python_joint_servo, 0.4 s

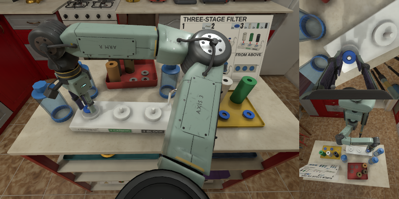R joints 13 109 -76 116 -67 94 -54, 496 309 82, 0 0 -100, -35 -94 0, 38. Torso joints 605. Base. Head 13 48. Camera 233 17 473, 65 15 -74, 22 -98 0
arm.servo_j([0.234, 1.907, -1.320, 2.024, -1.163, 1.636, -0.938])
arm.gripper.move(0.038)
torso.move(0.605)
base.move(0.000, 0.000, 0.000)
head.move(0.221, 0.838)

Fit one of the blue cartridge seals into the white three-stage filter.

arm.servo_j([0.235, 1.894, -1.340, 2.038, -1.182, 1.620, -0.933])
arm.gripper.move(0.033)
head.move(0.218, 0.836)
